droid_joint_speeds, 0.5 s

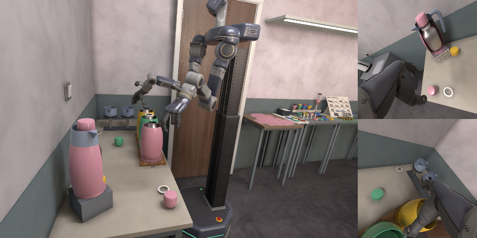R joints -46 21 41 86 -45 -82 61, 508 -205 301, 4 2 -100, 53 -85 0, 96, tips 16 -21 118, 21 114 119, 4 115 121, -13 115 116, -28 112 96. L joints -17 13 61 109 -3 -79 -14, 409 424 352, 0 0 -100, -84 -54 0, 64, tips 15 -7 124, 24 -86 125, 7 -86 125, -10 -40 66, -21 -39 60. Torso joints 829. Base. Camera 613 1206 635, -28 -92 -29, -96 27 8

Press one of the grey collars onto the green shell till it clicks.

[0.65, 0.07, 0.12, -0.14, 0.33, 0.49, -0.84, 0.00, 0.000, 0.000, 0.000, 0.000, 0.000, 0.000, 0.000, 0.000, 0.000, 0.000, 0.000, 0.000, 0.000, 0.000, 0.000, 0.00, 0.00, 0.00, 0.00, 0.00, 0.00, 0.00, 0.33, 0.000, 0.000, 0.000, 0.000, 0.000, 0.000, 0.000, 0.000, 0.000, 0.000, 0.000, 0.000, 0.000, 0.000, 0.000, 0.000, 0.000, 0.000, 0.000]
